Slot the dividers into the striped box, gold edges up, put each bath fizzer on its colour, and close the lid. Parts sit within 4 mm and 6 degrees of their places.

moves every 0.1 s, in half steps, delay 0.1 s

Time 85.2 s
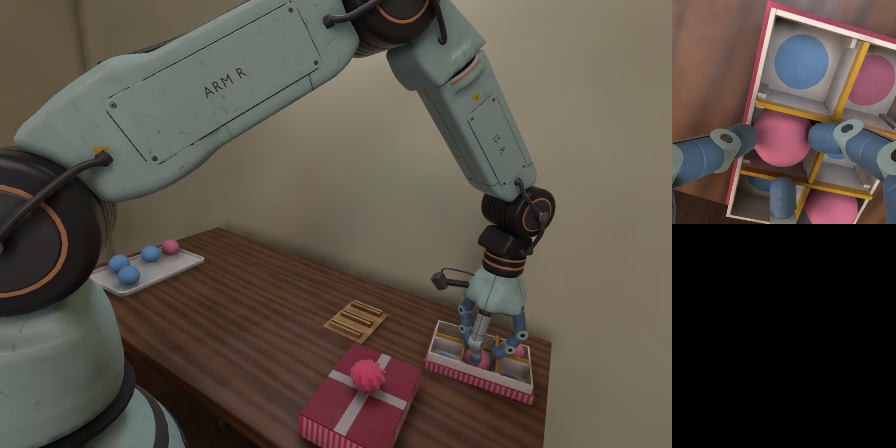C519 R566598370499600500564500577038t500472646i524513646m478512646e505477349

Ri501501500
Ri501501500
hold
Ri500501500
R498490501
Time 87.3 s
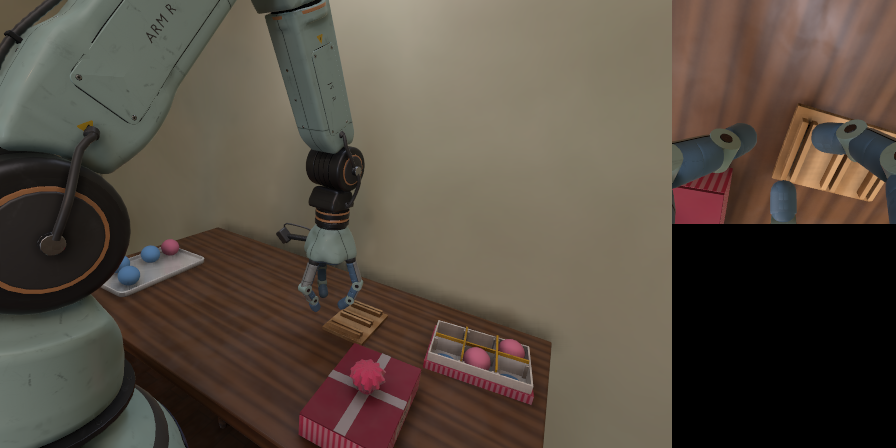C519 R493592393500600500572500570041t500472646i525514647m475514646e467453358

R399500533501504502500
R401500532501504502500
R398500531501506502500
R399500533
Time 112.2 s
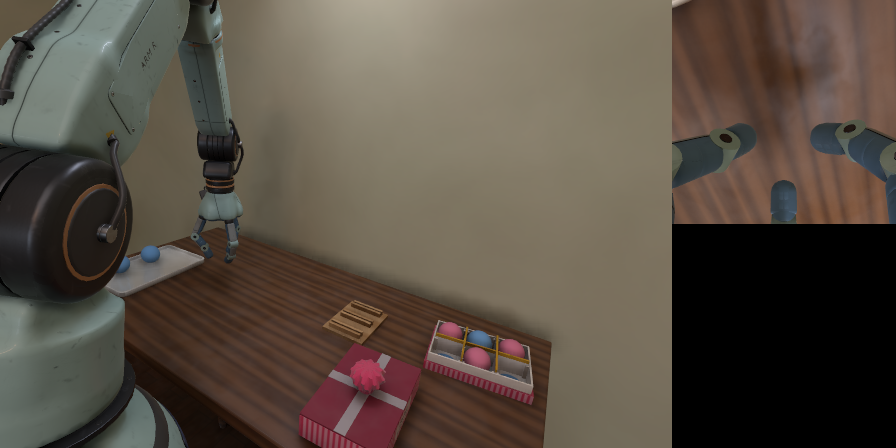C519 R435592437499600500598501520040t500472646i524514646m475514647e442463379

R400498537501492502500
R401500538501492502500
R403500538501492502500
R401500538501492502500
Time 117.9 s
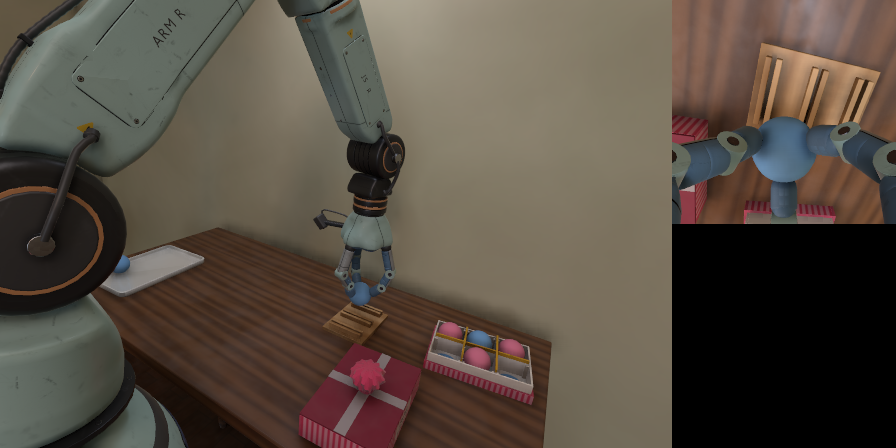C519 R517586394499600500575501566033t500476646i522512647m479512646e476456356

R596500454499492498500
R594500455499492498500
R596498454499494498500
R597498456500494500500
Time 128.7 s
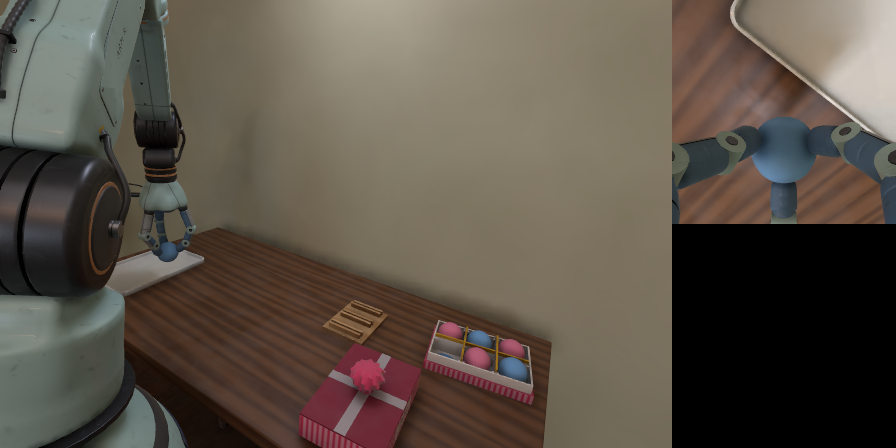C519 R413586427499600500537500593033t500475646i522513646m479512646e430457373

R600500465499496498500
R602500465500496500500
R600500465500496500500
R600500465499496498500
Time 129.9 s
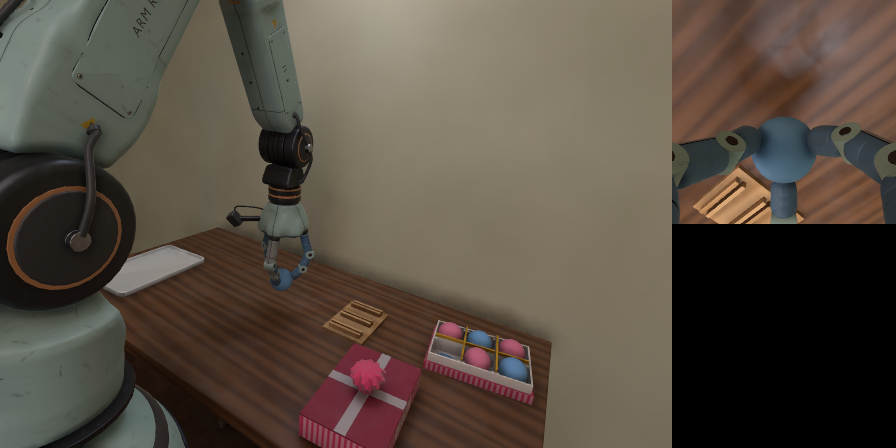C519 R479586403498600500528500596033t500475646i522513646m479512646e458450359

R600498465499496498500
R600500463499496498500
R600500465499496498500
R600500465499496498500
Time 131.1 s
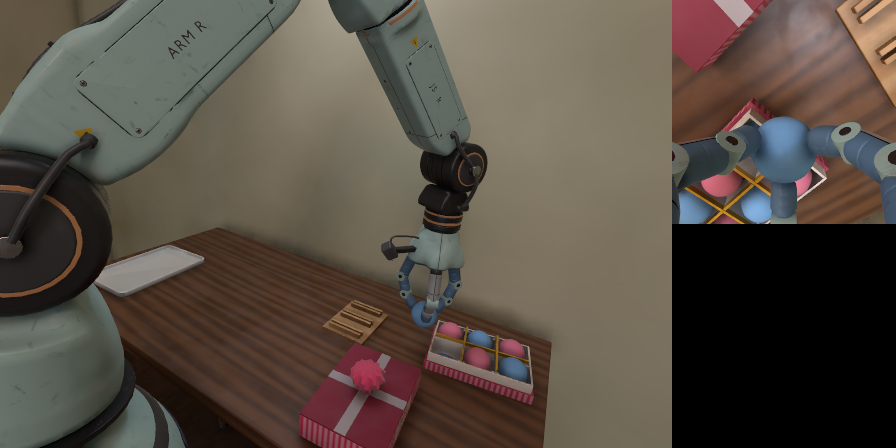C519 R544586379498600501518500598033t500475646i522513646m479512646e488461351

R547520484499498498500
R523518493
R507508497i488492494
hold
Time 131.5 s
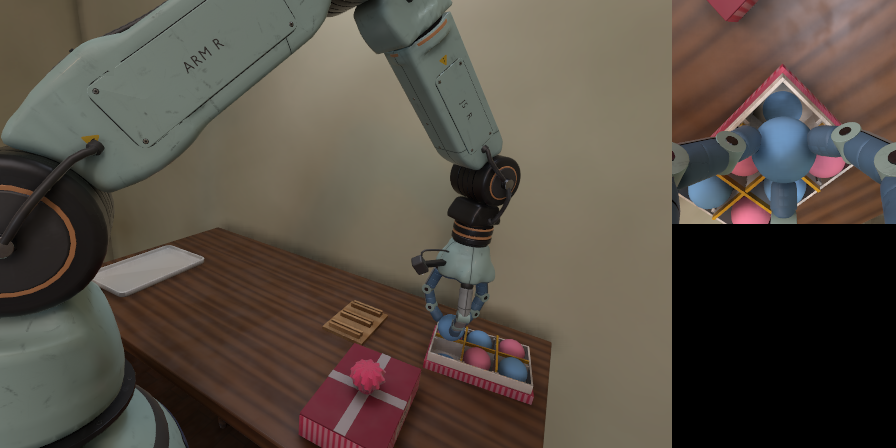C519 R554589376499600500517500599033t500475646i522513646m479512646e495467350

hold
hold
R498514501
R498528501
R498536501
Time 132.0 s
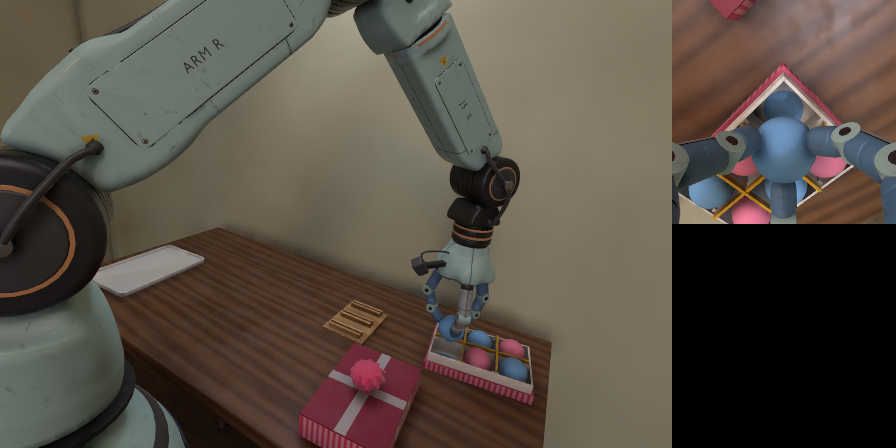C519 R553590376499600500517500599033t500475646i521513646m479512646e496468350

R501536502
R498532501
R500524500
R500512500
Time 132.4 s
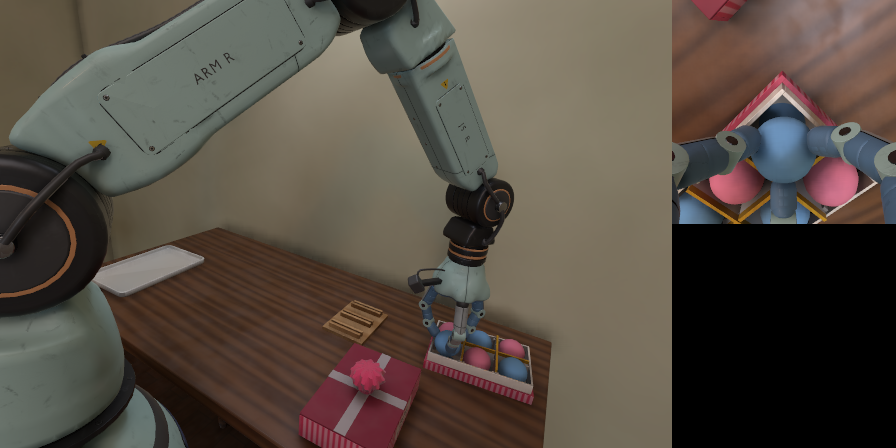C519 R553598376499600500517500599033t500475646i521513646m479512646e499472352

hold
hold
Rt500507497i491494496m508495497
Rt500502499i497498499m503498499
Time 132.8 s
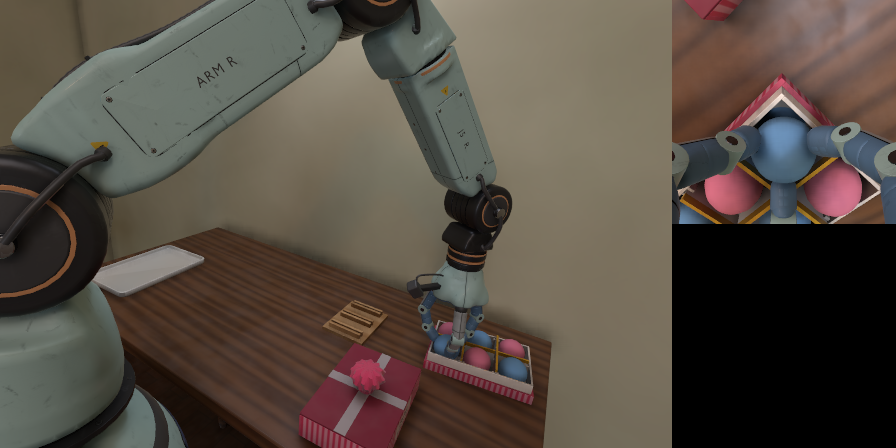C519 R553600376499600500517500599033t500475646i521513646m478512646e499473352

Rt500499500i501501500m499501500
Rt500498500i502501500m498502500
hold
Rm499501500
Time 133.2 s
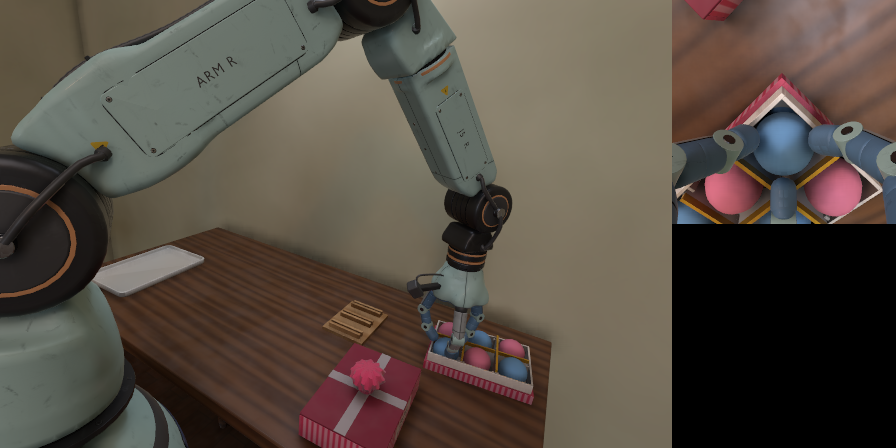C519 R553600376499600500517500599037t500473646i523514646m477513646e499473352

hold
Rm499500500
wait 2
R500482500
R497462499
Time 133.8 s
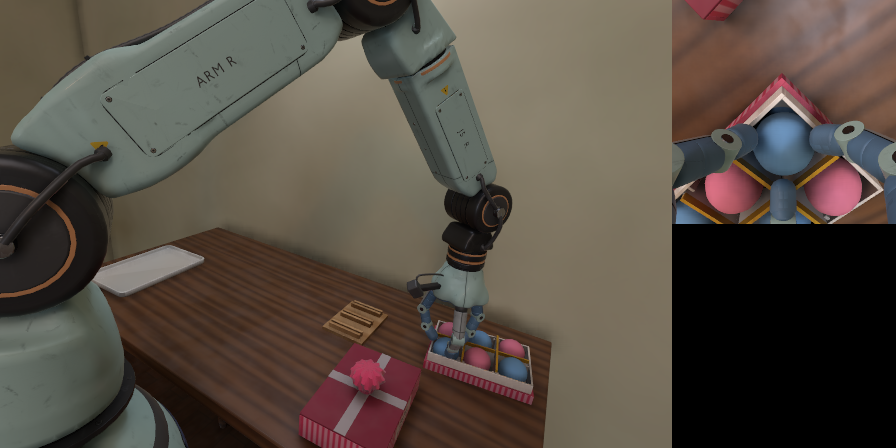C519 R553599376499600500517500599038t500472646i523514646m476513646e499473352

R493440494t500499500i501500500m499501500
R485426489
R459442471
R434470451
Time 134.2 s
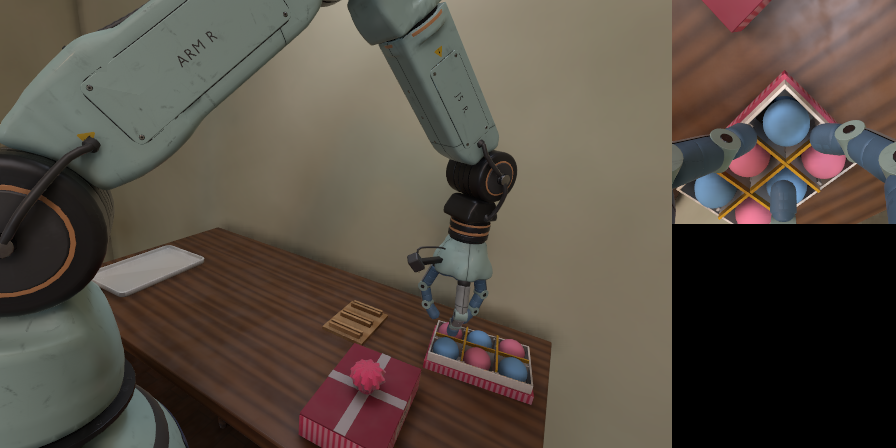C519 R551586374500600501517499599040t500472646i524514646m475514646e493465349

R421488441
R417498440
R417502440
R419502441
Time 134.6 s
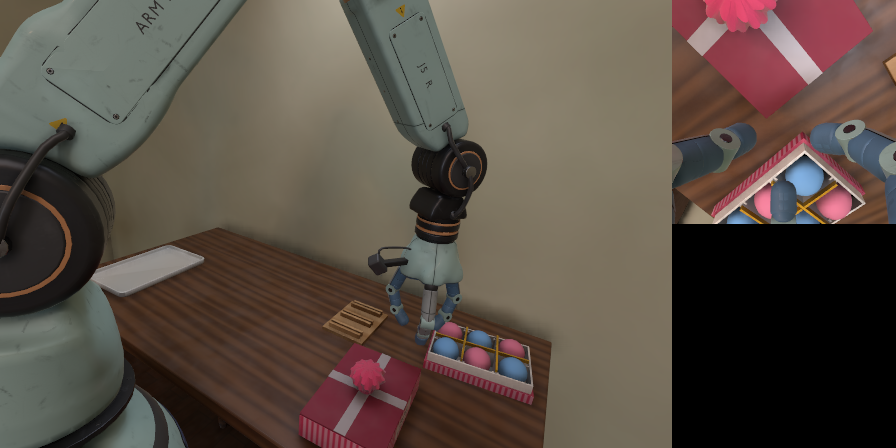C519 R531584360500600501517499599040t500472646i524514646m475514646e480452342

R424502444
R433506449
R451512463
R470516479
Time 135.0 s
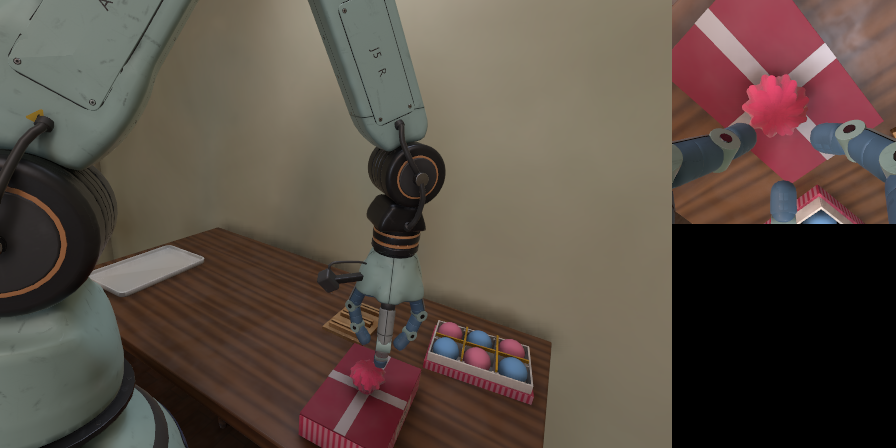C519 R517584350500600501517499599040t500472646i524514646m475514646e474447338

R486510491
hold
R500500500
hold
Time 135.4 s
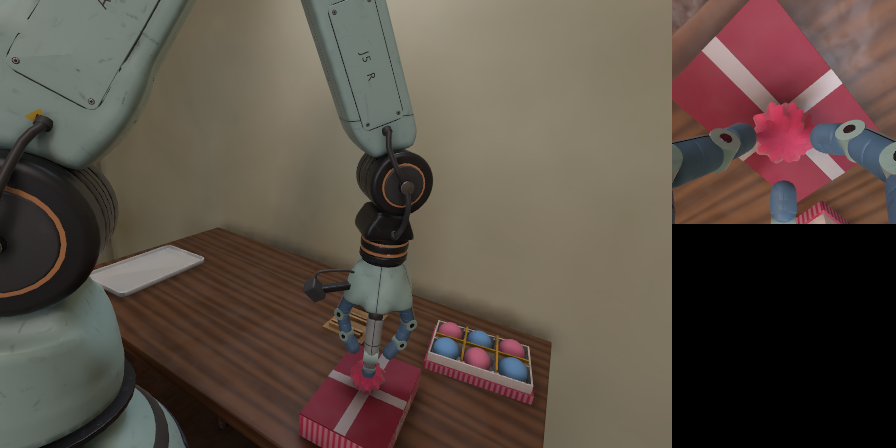C519 R514586348499600501517500599040t500472646i524514646m475514646e473447337

hold
R502518499t500491500i508505500m493505500
R502534499501498502500
R502538499t500493500
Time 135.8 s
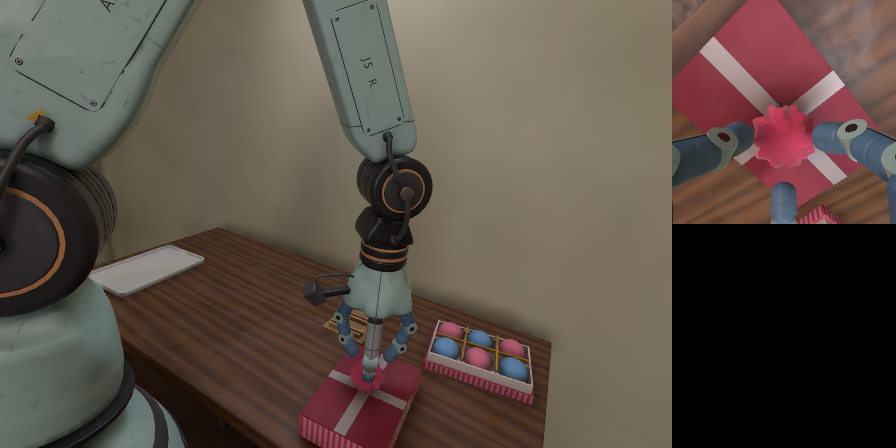C519 R514589348499600500517500599047t500467646i527516646m473516646e475448338

R502534499
R500520500
hold
hold
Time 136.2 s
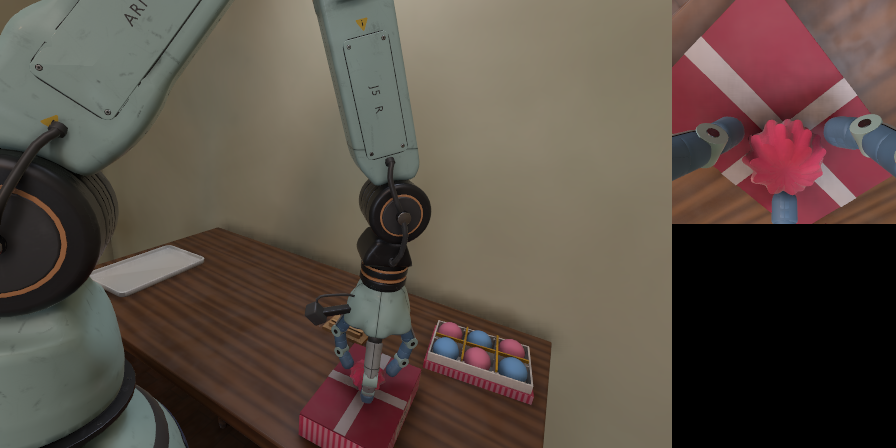C519 R515594348498600501516500599058t500463646i532519646m468519646e481452340

hold
Rt500505500i496498500m503498500
hold
Ri496498500m503498500
Rt500505500i496498500m503498500
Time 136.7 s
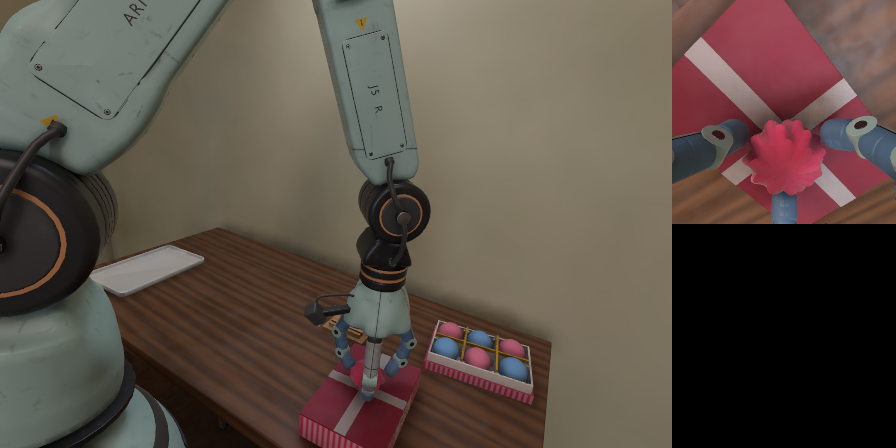C519 R515594348498600501516500599051t500467646i529517646m470517646e481452340

Rt500505500i496498500m503498500
Ri496498500m503498500
Rt500505500i496497500m503498500
Rt500499500i501500500m503498500
Rm503498501
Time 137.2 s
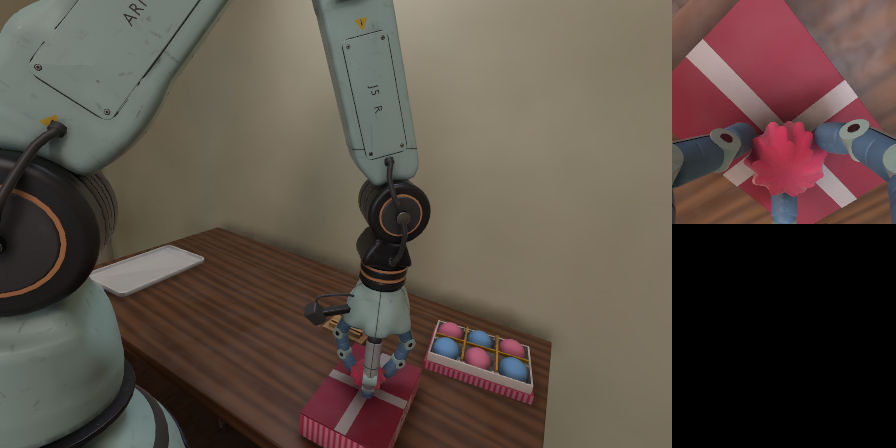C519 R515594348498600501516500599042t500472647i525516647m474515646e481452340

Rt500503499i497497499m502499500
Rt500509497i490493496m508495497
Rt500514496i483490494m513492494
R500492500t500515495i482490493m516491493
R500476500m515491493
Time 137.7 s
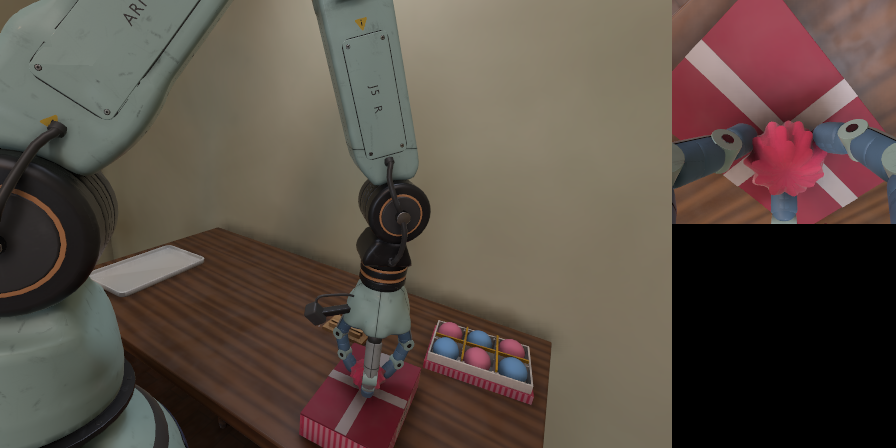C519 R515594348498600501516500599040t500473646i525515646m476514646e481452340

R499458498500502500500
R499442498t500509497i489492496m510494496
R508440503500510500500t500510497i487491495m512493495
R521450511500524500500t500512496i485490494m514492494
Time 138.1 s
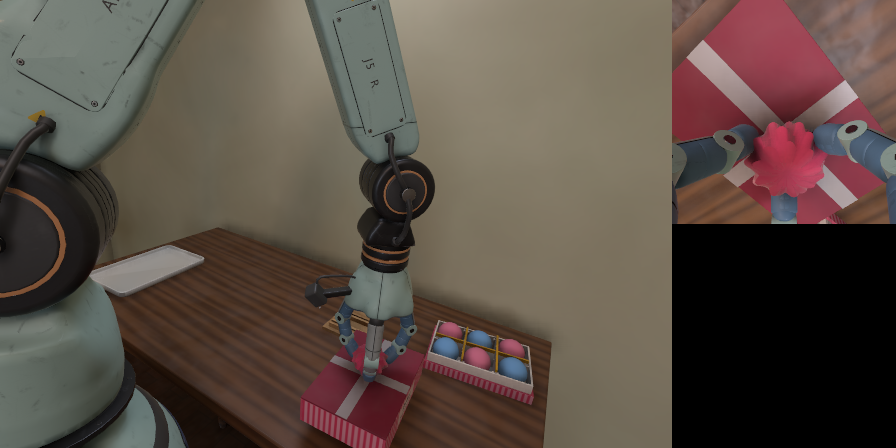C519 R515586348498600501517499599039t500474646i524515646m476514646e474447337

R533468519499534503500t500514495i483490493m515491493
R544482524499538503500
R547492527500538500500
R549498526500538500500
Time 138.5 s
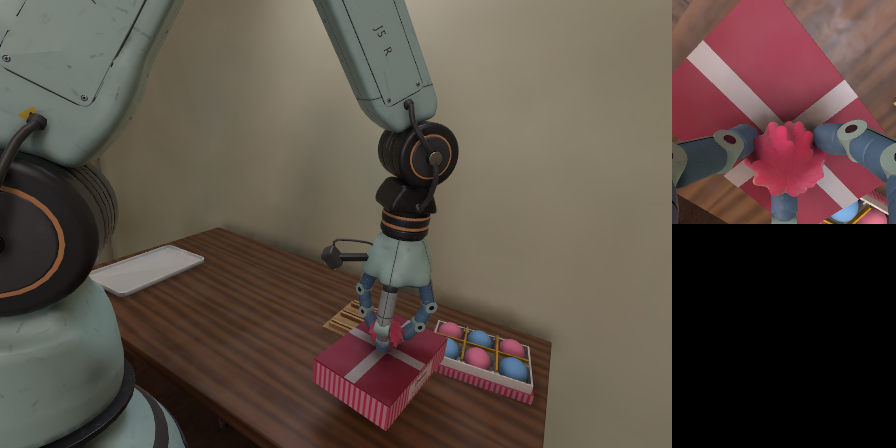C519 R521578351498600501539500592039t500474647i525515646m476514646e472446336

R549500526500536500500
R549500526500536500500
R547500527499536498500
R546500525499536498500
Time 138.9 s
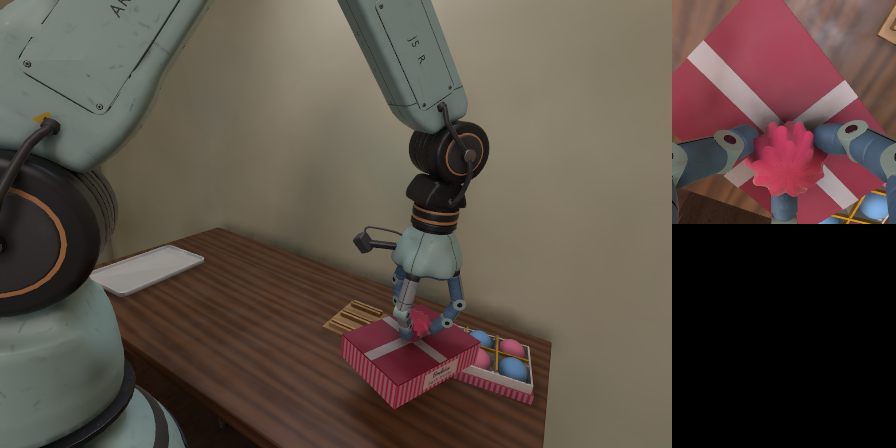C519 R532578357498600501563501577039t500474647i525515646m476514646e478450339

R546500525500538500500
R549498526502538499500
R549498526501536497500
R548500524499536498500
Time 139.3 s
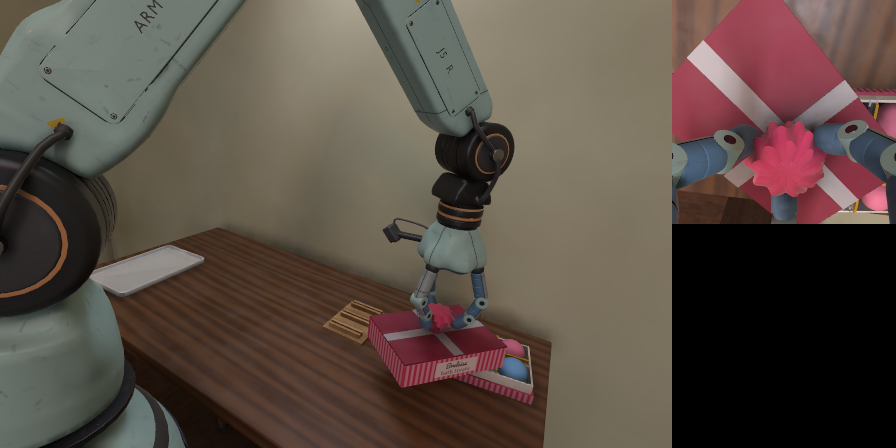C519 R543578363498600501583501556039t500474647i524515646m476514646e484454342

R549500526500536500500
R547500527500536500500
R547500527500538500500
R549498526500538500500
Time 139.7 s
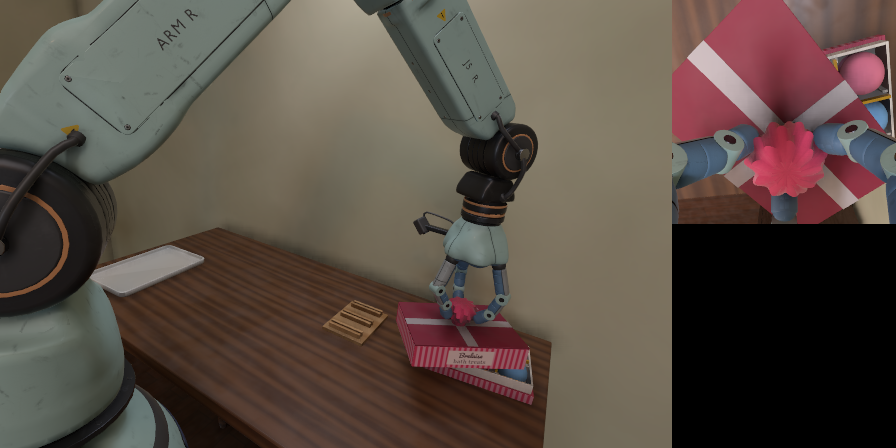C519 R555578369498600500596502528039t500474647i524515646m476514646e492462345

R549500526499536498500
R548506524499536498500
R540512521502534499500
R533518517502528499500
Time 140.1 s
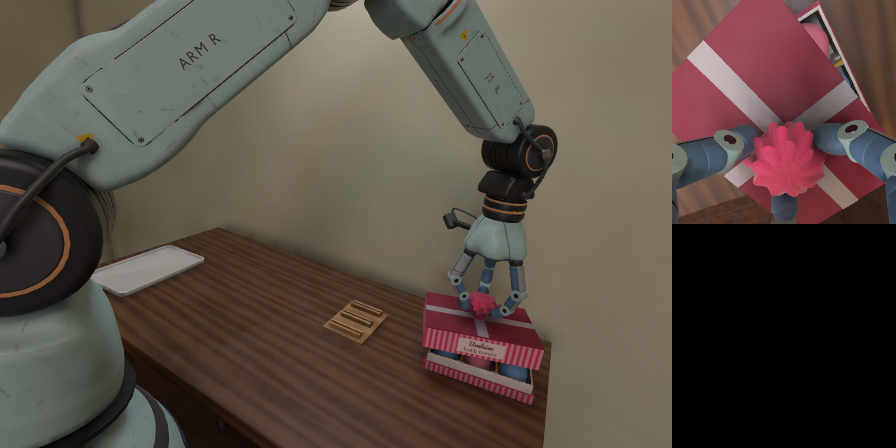C519 R564578374498600500600502504039t500474647i525515646m476514646e497467348

R519516510499516498500
R508510503499506498500
hold
hold
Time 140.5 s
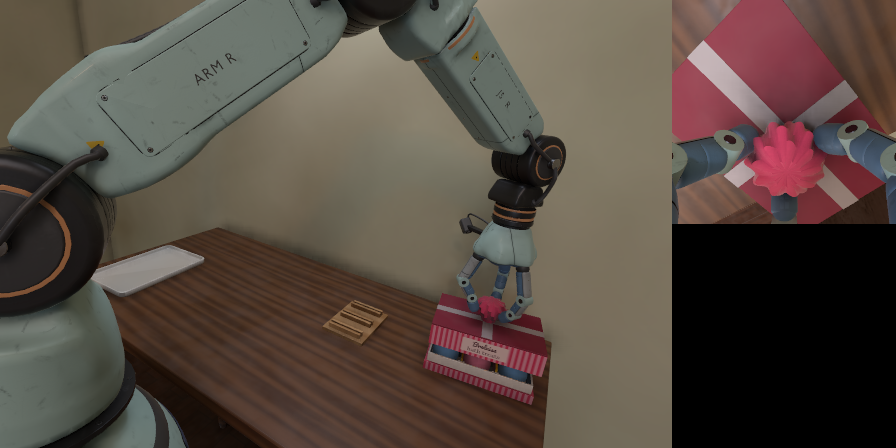C519 R569582377499600500599501489039t500474647i524515646m476514646e501472349

Ri482490492m515492493
R498502501502500499500
R497510499504500500500
R497516497504502500500
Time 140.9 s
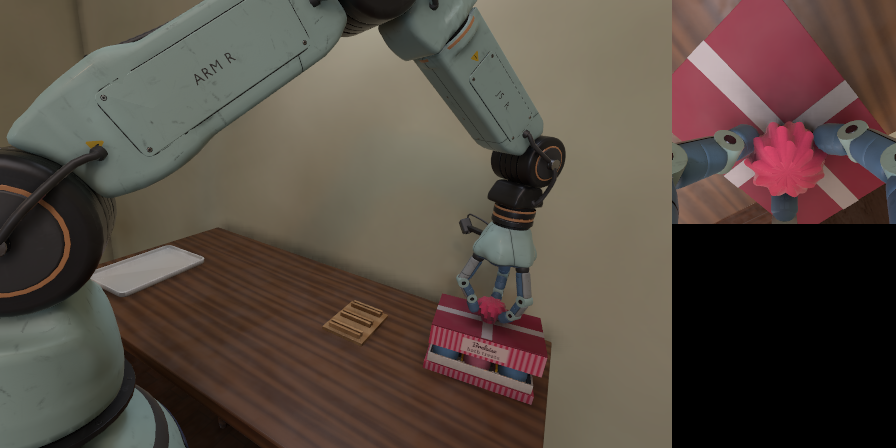C519 R568582377499600500599501490039t500474647i524515646m476514646e500472349

R499518498
R500516500
R501514502
R500514500
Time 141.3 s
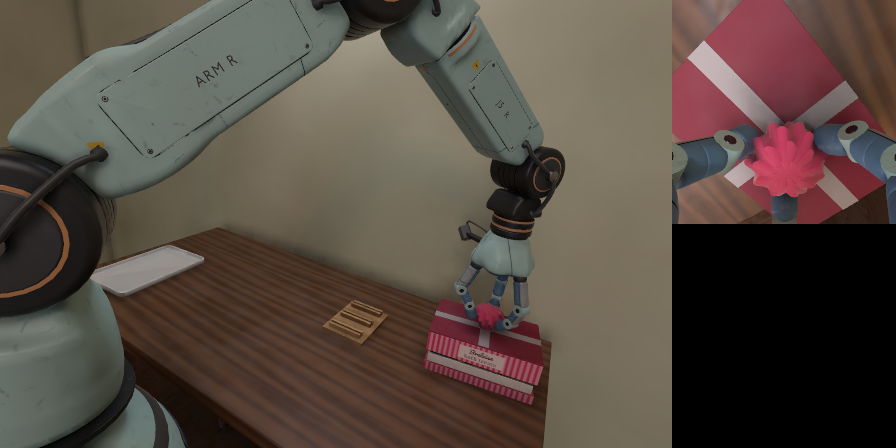C519 R568585376499600502599501489039t500474647i524515646m476514646e502473349

R500516500
R500520500
R500520500
R500514500
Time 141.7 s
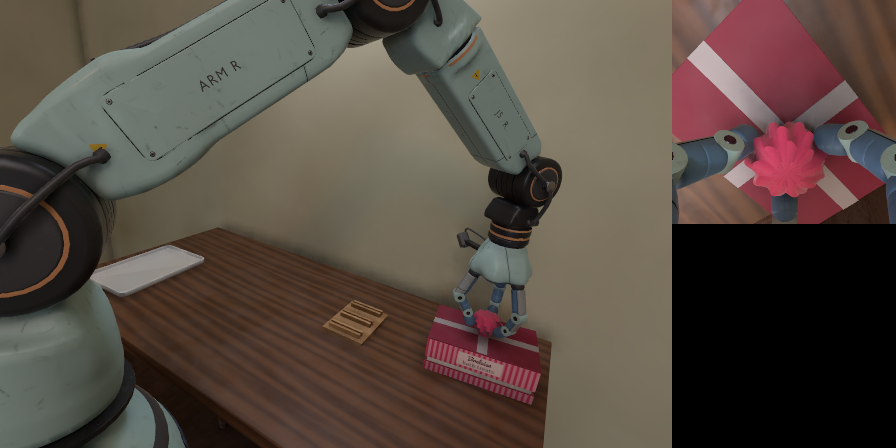C519 R568589376499600502599501489039t500474647i524515646m476514646e503475349

R500506500
hold
hold
Rt499513494m515492494
Rt500509497i488493496m510495497
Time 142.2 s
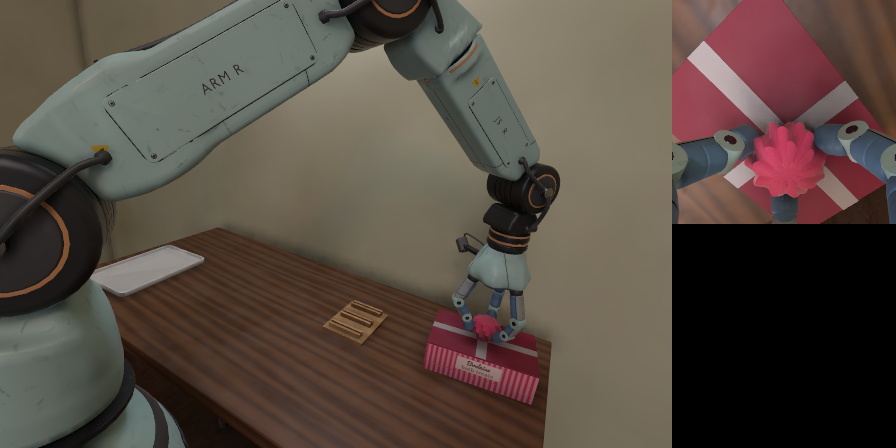C519 R568591376499600502599501489040t500473647i525516647m476515646e503476350

Rt500502499i497498499m502499499
Rt500498500i501501500m499501500
Rt500496500i503502500m497502500
R500502500t500492500i505503500m494503500
Rt500490500i508504500m491504500
Rt500493500i505502500m495502500
Rt500497500i503500500
